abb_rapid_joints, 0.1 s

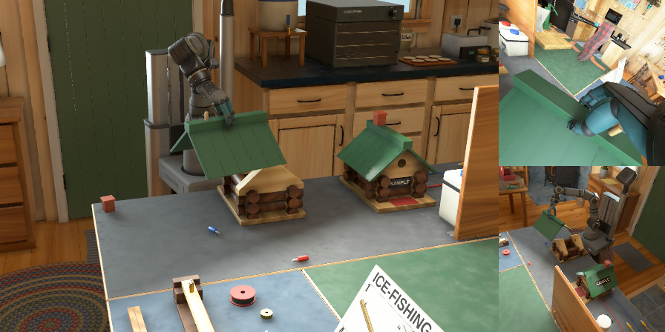R joints 16 4 -18 82 38 74 -35, 476 -105 1116, -1 31 -95, 100 5 0, 26, tips 13 20 104, 17 59 105, 3 59 105. Torso joints 453. Base. Camera 1862 -817 1573, -81 46 -35, 49 87 0
MoveAbsJ [15.6,3.8,-18.3,81.9,37.6,73.8,-34.6], vmax, fine, tool0;
g_MoveTo 26.4;
Set_thumb [13.5,19.9,104.4];
Set_index [17.2,58.8,105.4];
Set_middle [3.4,58.9,105.3];
Set_torso [452.7];
Set_base [0.0,0.0,0.0];

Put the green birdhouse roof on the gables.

MoveAbsJ [14.9,3.7,-16.7,80.8,40.3,81.7,-42.8], vmax, fine, tool0;
g_MoveTo 11.4;
Set_thumb [15.0,42.8,97.0];
Set_index [17.5,43.6,100.4];
Set_middle [3.8,51.3,102.1];
Set_base [0.1,-0.3,0.0];
